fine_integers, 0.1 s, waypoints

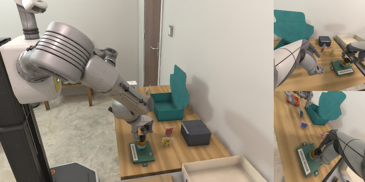R 473 -358 94, 0 -1 -100, 87 49 0, 13, tips 15 31 134, 17 73 135, 7 47 78, -11 43 70. L 472 -169 162, -3 -63 -78, -100 5 0, 24, tips 14 -23 134, 17 -79 135, 7 -47 80, -11 -44 71. Base. Camera 260 -990 636, 27 87 -42, 95 -30 -1
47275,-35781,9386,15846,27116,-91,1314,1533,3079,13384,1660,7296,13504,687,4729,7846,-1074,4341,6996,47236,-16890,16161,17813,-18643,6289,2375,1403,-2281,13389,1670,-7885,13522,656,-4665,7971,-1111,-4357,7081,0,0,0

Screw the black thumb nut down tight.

47424,-35894,9486,15883,27146,47,0,1733,5728,12485,1997,4566,12604,686,4729,7510,-1073,4343,6580,47188,-16940,16192,17833,-18591,6426,2341,1406,-2216,13390,1662,-7854,13517,653,-4678,7995,-1112,-4345,7029,11,-9,5
